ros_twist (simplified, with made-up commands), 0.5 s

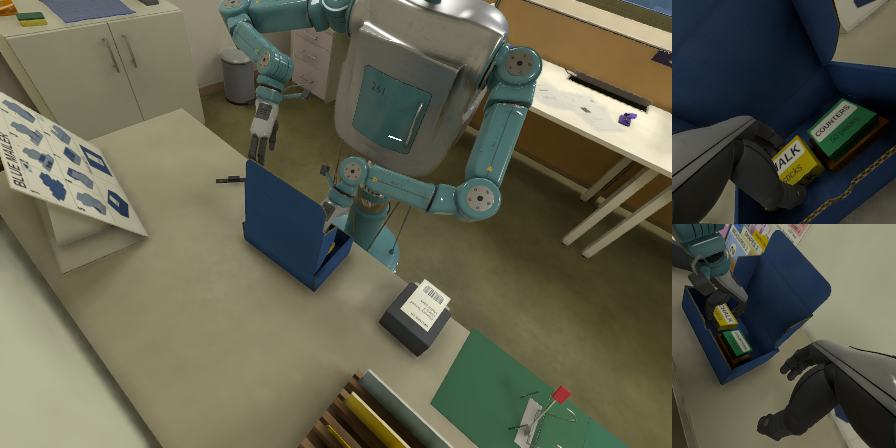R 406 -203 168, 1 0 -100, 95 33 1, 66, tips 15 6 124, 21 87 125, 4 87 125. L 476 34 52, 0 0 -100, -100 2 0, 49, tips 15 -14 124, 21 -78 125, 4 -78 125. Base. Camera 902 276 728, -58 -27 -77, -56 81 15

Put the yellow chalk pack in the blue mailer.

right_twist: {linear: {x: 0.000, y: 0.000, z: 0.000}, angular: {x: 0.00, y: 0.00, z: 0.00}}
right_gripper: {position: 0.066}
right_thumb: {thumb_x: 0.000, thumb_y: 0.000, thumb_z: 0.000}
right_index: {index_x: 0.000, index_y: 0.000, index_z: 0.000}
right_middle: {middle_x: 0.000, middle_y: 0.000, middle_z: 0.000}
left_twist: {linear: {x: 0.005, y: 0.000, z: -0.054}, angular: {x: 0.00, y: 0.00, z: 0.00}}
left_gripper: {position: 0.034}
left_thumb: {thumb_x: -0.002, thumb_y: -0.002, thumb_z: 0.001}
left_index: {index_x: 0.000, index_y: 0.000, index_z: 0.000}
left_middle: {middle_x: 0.000, middle_y: 0.000, middle_z: 0.000}
cmd_vel: {linear: {x: 0.000, y: 0.000}, angular: {z: 0.000}}
